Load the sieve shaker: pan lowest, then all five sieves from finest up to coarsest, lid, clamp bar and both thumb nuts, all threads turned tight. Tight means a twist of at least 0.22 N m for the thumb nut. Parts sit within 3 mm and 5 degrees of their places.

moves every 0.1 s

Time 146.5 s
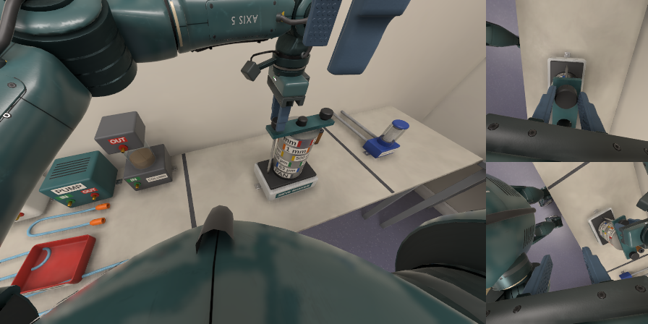C550 R516511286499600500496500600050e587472270 L521565337500600500483500599036e456512300 E493550

hold
hold
L500500501500504500500
L500500501500523500493
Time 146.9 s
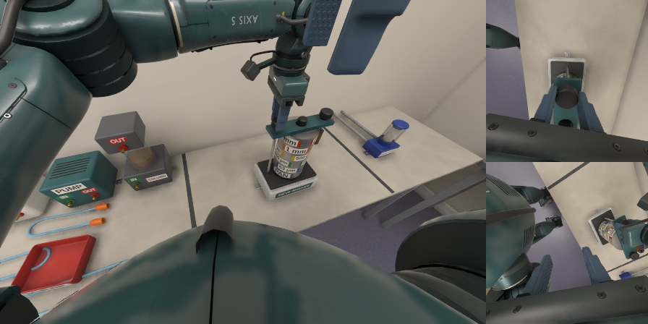C550 R516511286499600500496500600050e587472270 L521565337500600500490500600033e456512301 E493550

L500500501500544500504
L500500501500553500500
L500500501499554500500
L500500500499554500500
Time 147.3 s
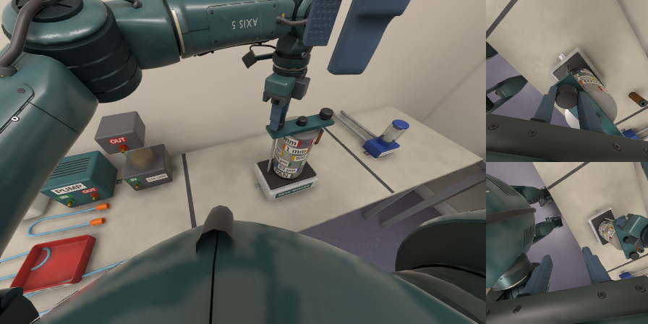C550 R516511286499600500496500600050e587472270 L522565337500600500564500577033e456514301 E493550

L500500500499555499500
L500500500499555500500
L499500500499554500500
L499500500499554500500
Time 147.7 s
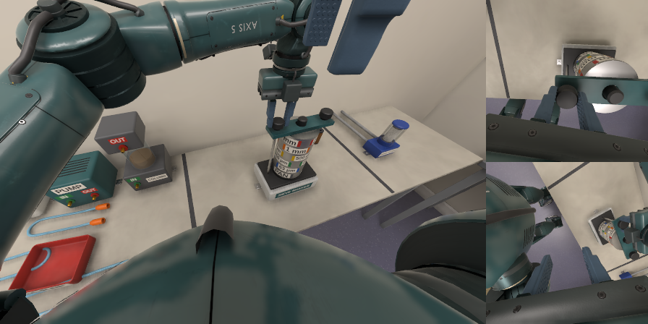C550 R516511286499600500496500600050e587472270 L522565337500600500600500505033e456517302 E493550

L499500499499555500500
L499500499500555499500
L499500499499555499500
L498500499499554500500
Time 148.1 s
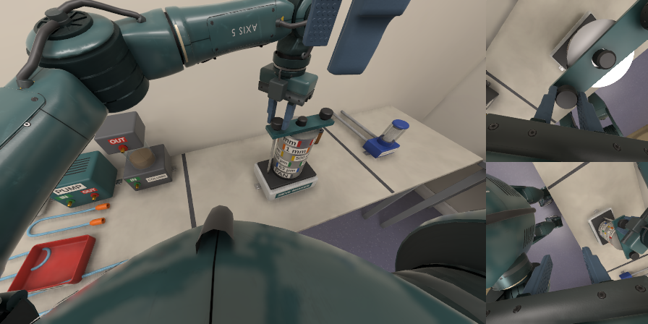C550 R516511286499600500496500600050e587471270 L522565337500600501570501429033e456519302 E493550

L498500500499554500500
L498500500499555500500
L498500500499555500500
L498500500498554500500
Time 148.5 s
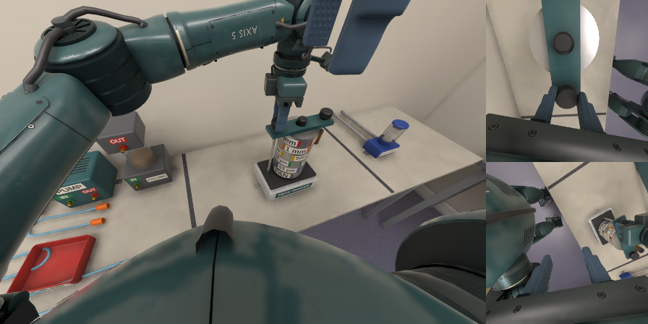C550 R516511286499600500496500600050e587472270 L522565337500600501494501400033e456520303 E493550

L498500500498554500500
L498500500499554500500
L498500501499554500500
L498500501499555500500
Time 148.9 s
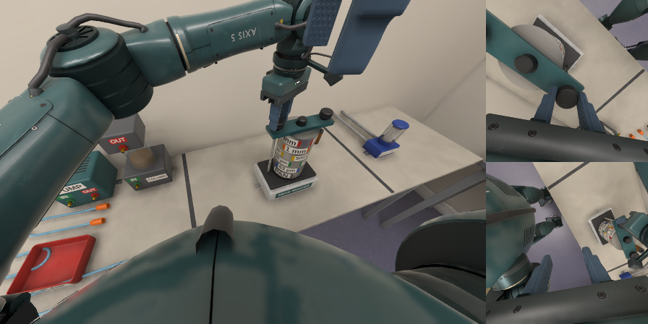C550 R516511286499600500496500600050e587472270 L522565337500600500423500437033e456522303 E493550

L498500501499555500500
L498500501499554500500
L499500501500554500500
L499500501500554500500
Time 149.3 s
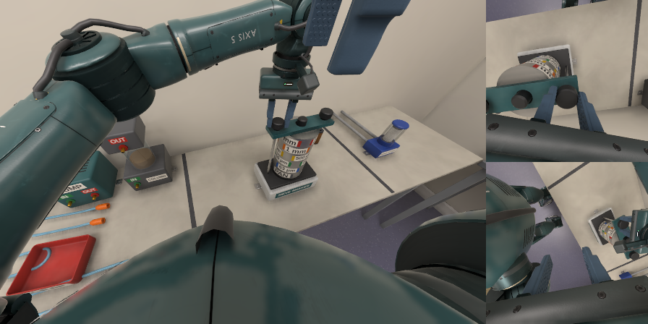C550 R516511286499600500496500600050e587472270 L522565337500600500401500515033e456523303 E493550

L499500501500554500500
L499500501500555500500
L499500501499551500500
L500500501499531500500
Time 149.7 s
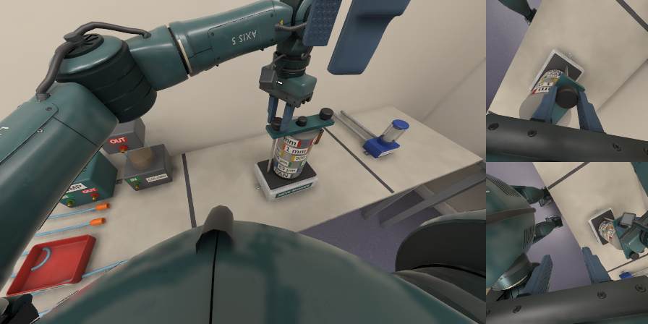C550 R516511286499600500496500600050e587472270 L521565337499600500438499579033e456523303 E493550

L500500501500511499500
hold
hold
L500500501499499500510
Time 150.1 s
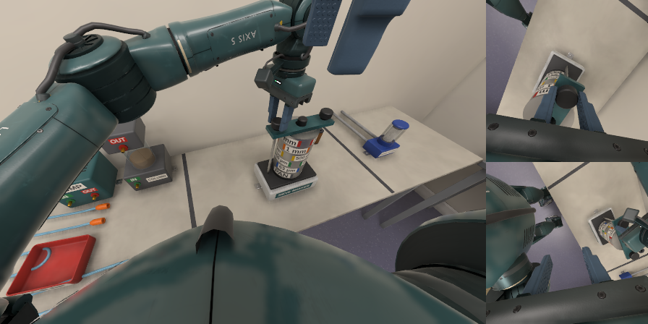C550 R516511286499600500496500600050e587472270 L521565337500600500442499582033e456524304 E493550

hold
hold
hold
L501500499500496500500
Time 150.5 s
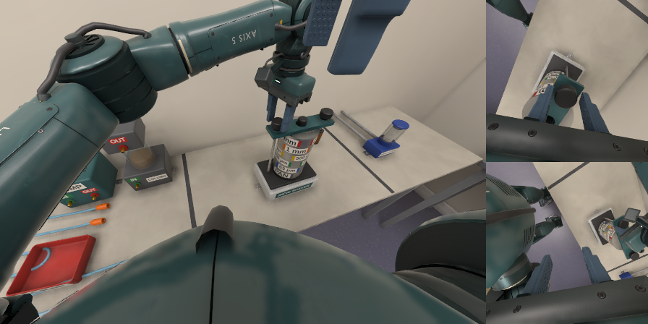C550 R516511286499600500496500600050e587472270 L521565337500600500441500581043e456524303 E493550

L500500500501477500500
L500500500501457500500
L500500500500447500500
L500500500500445501500
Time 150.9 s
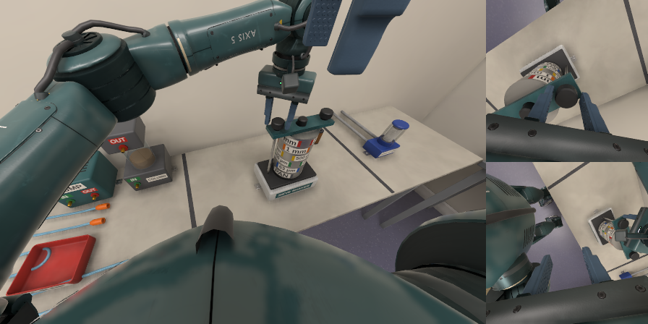C550 R516511286499600500496500600050e587472270 L521565337500600500404500529043e456523303 E493550

L500500500500446501500
L500500500501446500500
L500500500501446500500
L500500500500445500500
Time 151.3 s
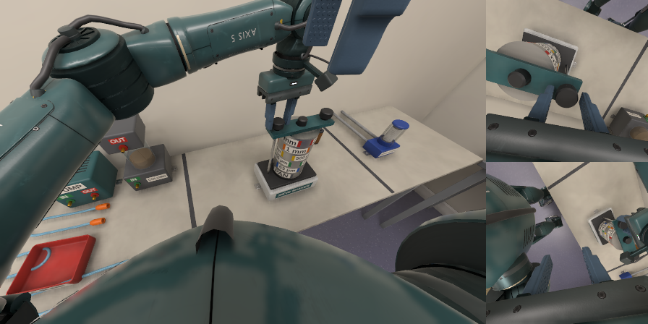C550 R516511286499600500496500600050e587472270 L521565337500600500409500458043e456522303 E493550

L500500500500445501500
L500500500500446501500
L500500500501446500500
L500500500501445500500
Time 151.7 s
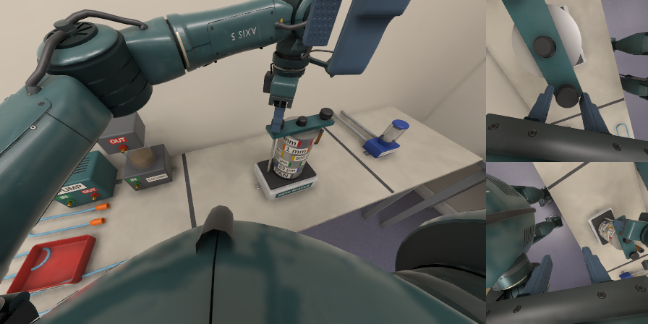C550 R516511286499600500496500600050e587472270 L522565337500600500480500402043e456521303 E493550

L499500500500445501500
L500500500500446501500
L500500500501446500500
L500500500501446500500
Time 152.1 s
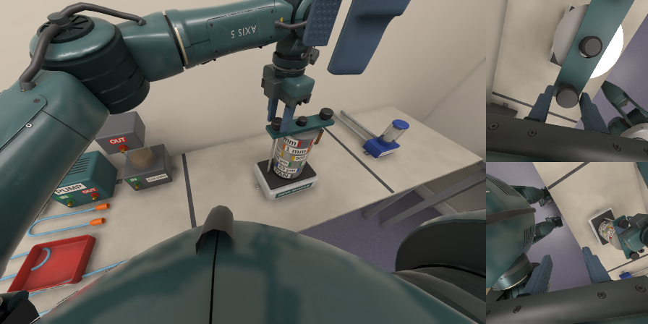C550 R516511286499600500496500600050e587472270 L521565337500600500559500419043e456519303 E493550

L500500500500446500500
L500500500500445501500
L500499501501445501500
L500500500501446501500
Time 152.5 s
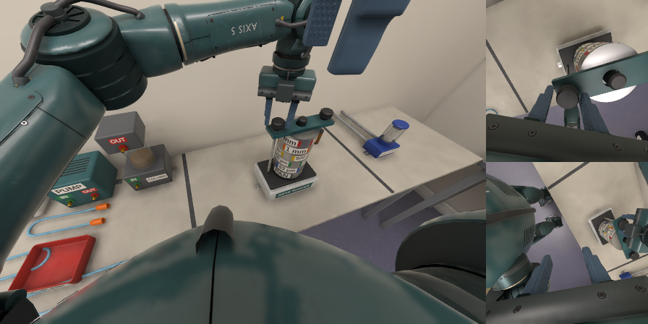C550 R516511286499600500496500600050e587472270 L521565337499600500599501490043e456518302 E493550

L500500500500446500500
L500500500500446500500
L499500500500445501500
L500500500501445501500
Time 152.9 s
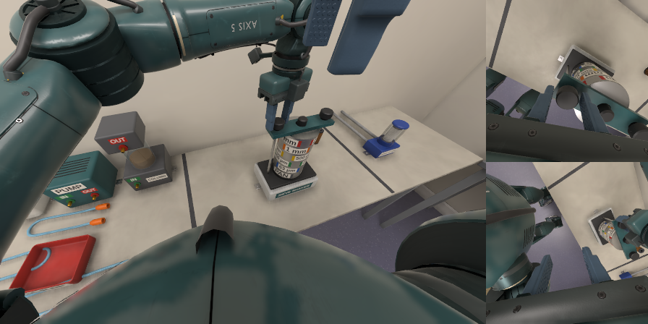C550 R516511286499600500496500600050e587472270 L521565337499600500574501567043e456516302 E493550

L501500500501446500500
L500500500500446500500
L499499500500445500500
L500500500500449501500
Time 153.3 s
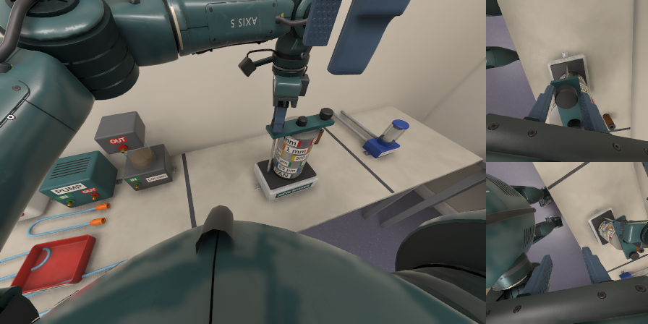C550 R516511286499600500496500600050e587472270 L521565337500600500501500600043e456513301 E493550

L500500500500469501500
L500500500500490500500
hold
L500500500500500500493
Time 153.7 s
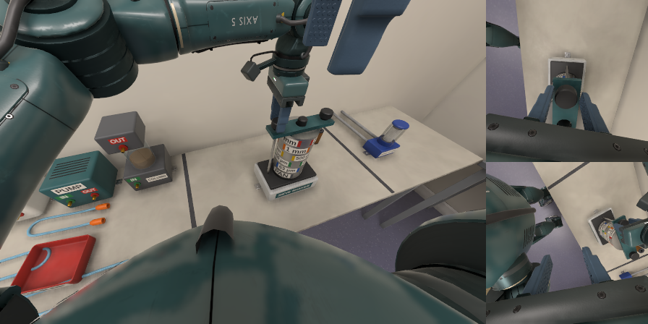C550 R516511286499600500496500600050e587472270 L521565337500600500483500599043e456512300 E493550

hold
hold
L500500500500500500493
hold
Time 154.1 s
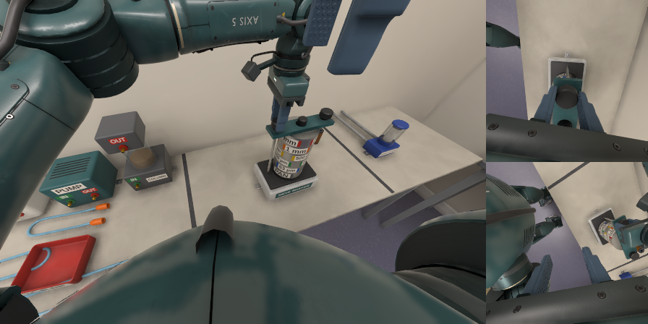C550 R516511286499600500496500600050e587472270 L521565337500600500483500599033e457512301 E493550

hold
L500500501500504500493
L500500501500523500500
L500500501500544499500
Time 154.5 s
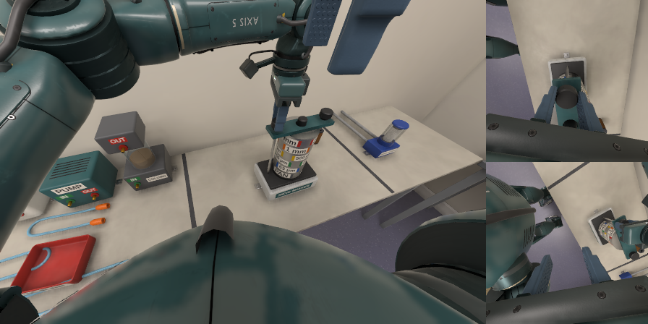C550 R516511286499600500496500600050e587472270 L521565337499600500508500600033e457513301 E493550

L500500501500553499500
L500500501500554499500
L500500500499554499500
L500500500499555499500
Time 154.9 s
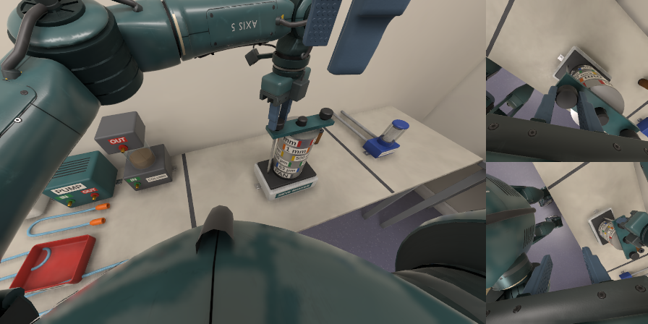C550 R516511286499600500496500600050e587471270 L521565337500600500579500562033e456515301 E493550

L500500500499555500500
L499500500499554500500
L499500499499554500500
L499500499499555500500
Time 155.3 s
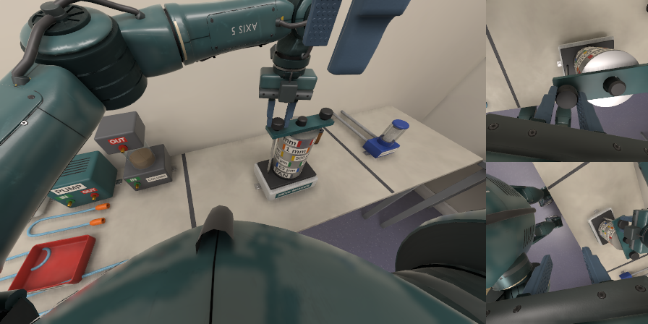C550 R516511286499600500496500600050e587471270 L522565337499600500599501484033e456517302 E493550

L499500499499555499500
L499500499499554499500
L498500499499554499500
L498500500499555499500
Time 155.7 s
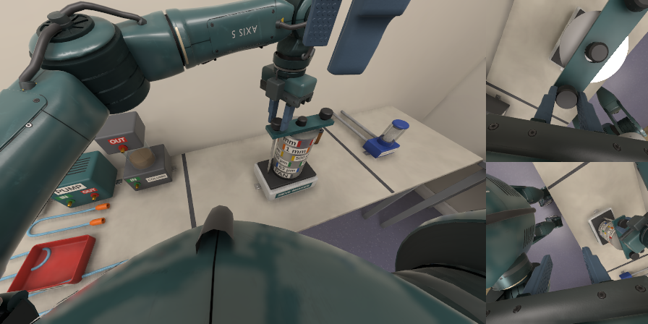C550 R516511286499600500496500600050e587471270 L522565337500600501554501416033e456519302 E493550

L498500500498555500500
L498500500498554500500
L498500500498554500500
L498500500498555500500
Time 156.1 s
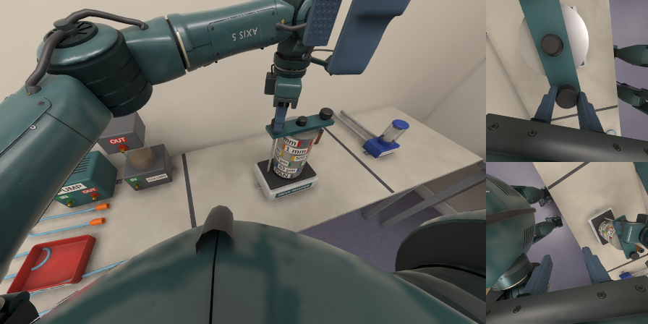C550 R516511286499600500496500600050e587472270 L522565337500600501474501403033e456521303 E493550

L498500500498555500500
L498500501498554500500
L498500501498554500500
L498500501499554500500
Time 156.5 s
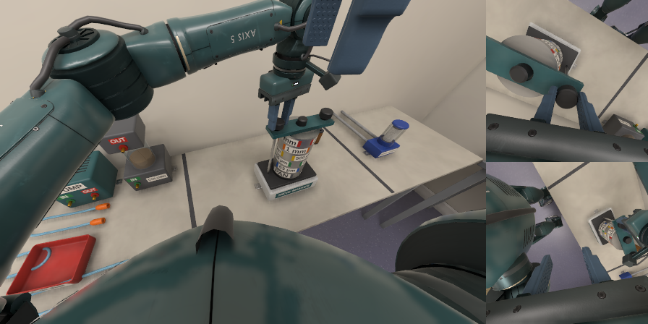C550 R516511286499600500496500600050e587472270 L522565337501600501411501454033e455522303 E493550

L498500501499554501500
L498500501499554501500
L499500501499555500500
L499500501499555500500
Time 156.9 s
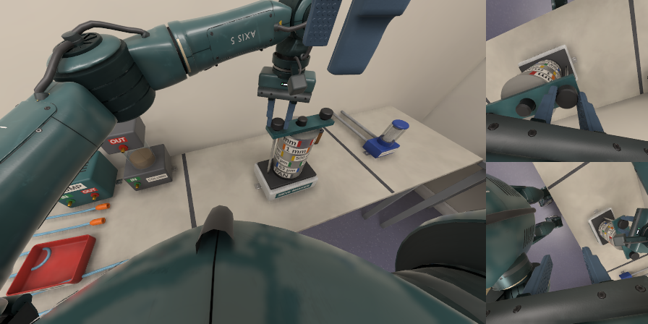C550 R516511286499600500496500600050e587472270 L522565337500600500406500535033e456523303 E493550

L499500501500554500500
L500500501500550500500
L500500501500531500500
L500500501500511500500
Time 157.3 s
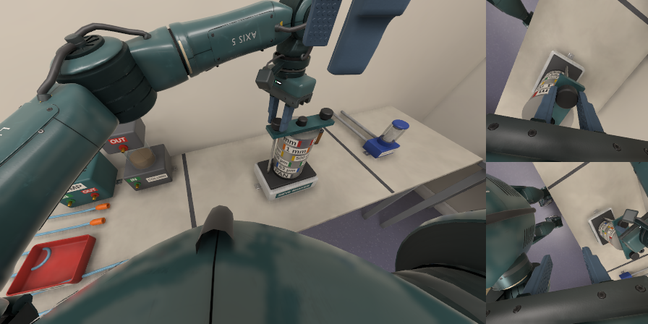C550 R516511286499600500496500600050e587472270 L521565337499600500441499581033e456524304 E493550

hold
hold
L500500501500500500510
hold
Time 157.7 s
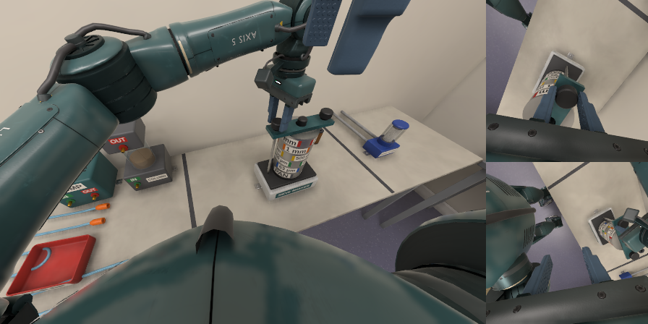C550 R516511286499600500496500600050e587472270 L521565337499600500442499582039e456524303 E493550

hold
hold
L500500499500496500500
L500500500500477500500
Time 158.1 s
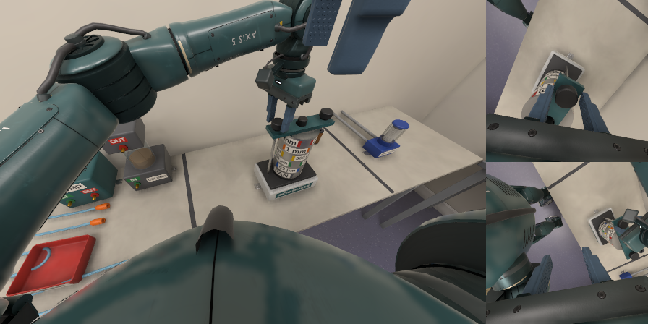C550 R516511286499600500496500600050e587472270 L521565337499600500437499577043e456524303 E493550

L500500500500456500500
L500500500500447500500
L500500500501446501500
L500500500501446501500
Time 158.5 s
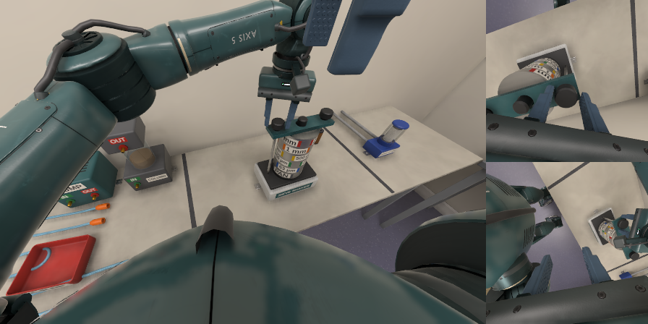C550 R516511286499600500496500600050e587472270 L521565337499600500400499509043e456523303 E493550

L500500500500445500500
L500500500500445500500
L500500500501446500500
L500500500501446501500
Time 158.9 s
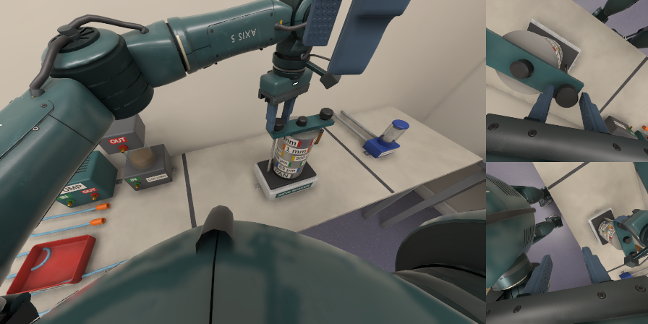C550 R516511286499600500496500600050e587472270 L521565337500600500426500432043e456522303 E493550

L500500500500445500500
L500500500500445500500
L500500500500446501500
L500500500501446501500
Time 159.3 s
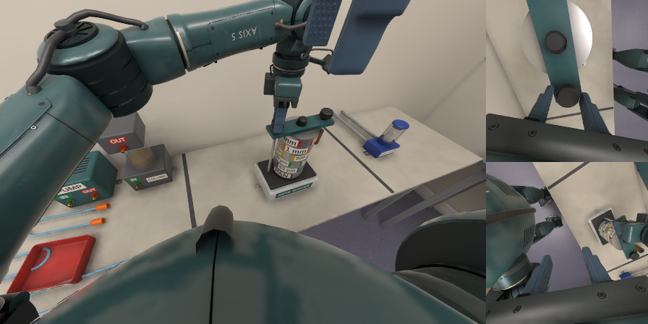C550 R516511286499600500496500600050e587472270 L521565337499600500501500400043e456521303 E493550

L500500500501446500500
L500500500501446500500
L500500500500445500500
L500500500500445500500
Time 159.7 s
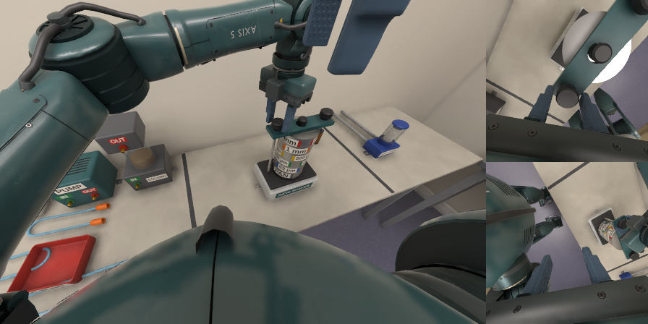C550 R516511286499600500496500600050e587472270 L521565337500600500575500433043e456519303 E493550

L500500501500446501500
L500500500500446501500
L500500500501445501500
L500500500501445501500
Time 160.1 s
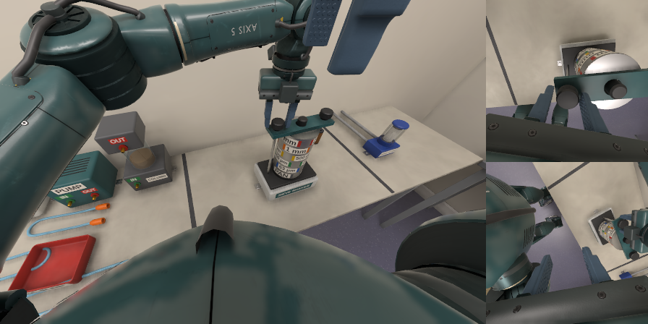C550 R516511286499600500496500600050e587472270 L521565337499600500599501511043e456518302 E493550

L500500500501446500500
L500500500500446500500
L499499500500446500500
L500500500500446501500
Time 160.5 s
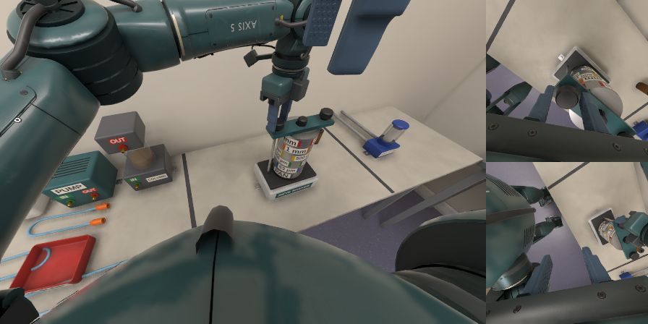C550 R516511286499600500496500600050e587472270 L521565337500600500560500580043e456515302 E493550

L500500500500445501500
L500500500501445500500
L500500500501450500500
L500500500500469500500
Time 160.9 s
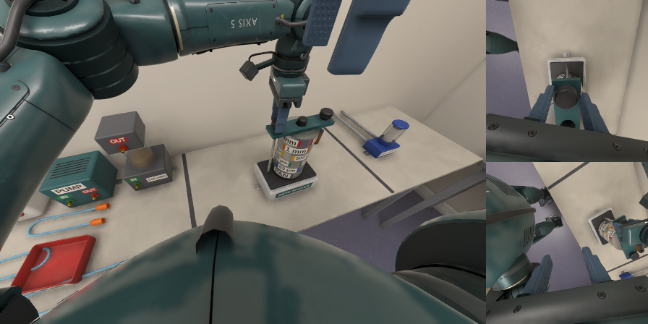C550 R516511286499600500496500600050e587472270 L521565337500600500488500599043e456513301 E493550

L500500500500489500500
hold
L500500500500500500493
hold
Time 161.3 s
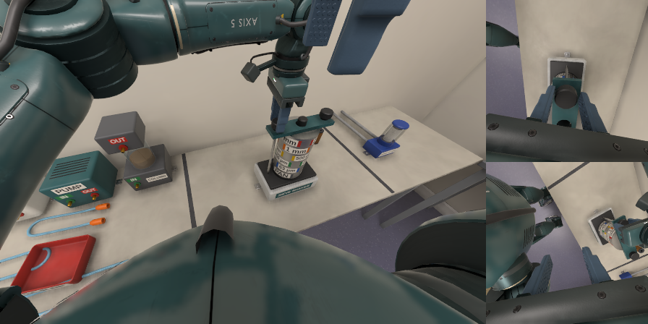C550 R516511286499600500496500600050e587472270 L521565337500600500483500599036e456513301 E493550

L500500500500500500493
L500500500500501500493
hold
L500500501500500500500
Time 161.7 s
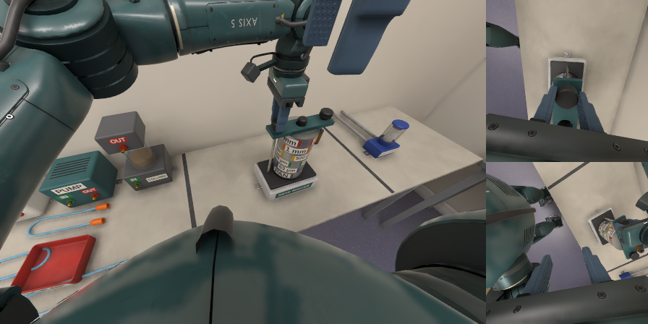C550 R516511286499600500496500600050e587472270 L522565337500600500484500599033e456513301 E493550

L500500501500503500493
L500500501500523500504
L500500501500544500500
L500500501499553500500
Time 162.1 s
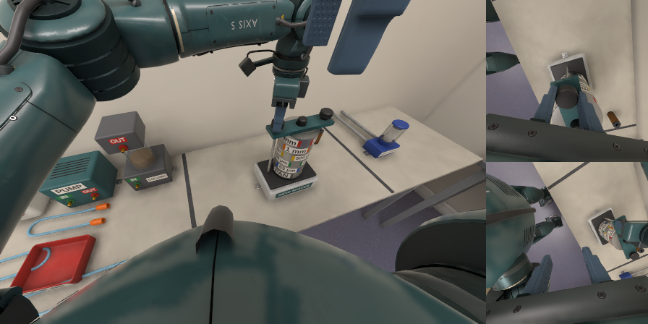C550 R516511286499600500496500600050e587471270 L521565337500600500528500596033e456514301 E493550

L500500500499554500500
L500500500499554500500
L500500500499555500500
L500500500499555500500
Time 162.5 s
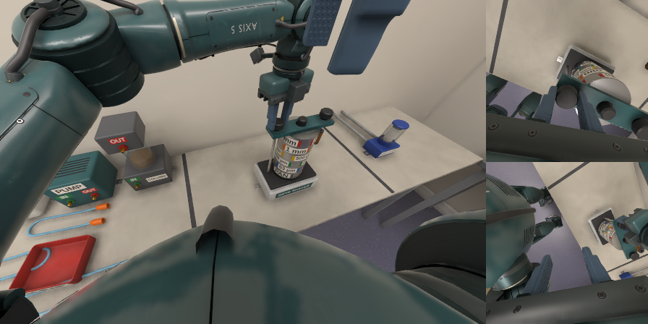C550 R516511286499600500496500600050e587471270 L522565337500600501590500544033e456516302 E493550

L499500500499554500500
L499500500499554500500
L499500499499555500500
L499500499499555500500
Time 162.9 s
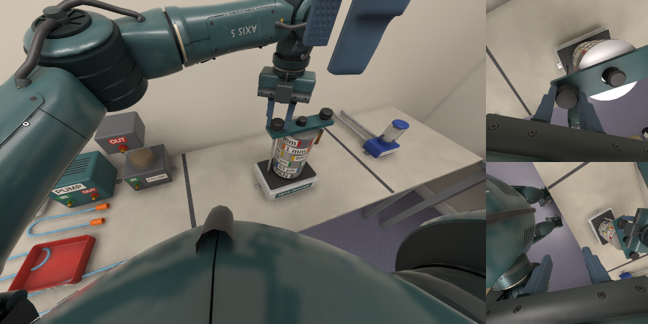C550 R516511286499600500496500600050e587471270 L522565337500600501593501463033e456518302 E493550

L499500499499554500500
L498500499499554500500
L498500500499555500500
L498500500498555500500
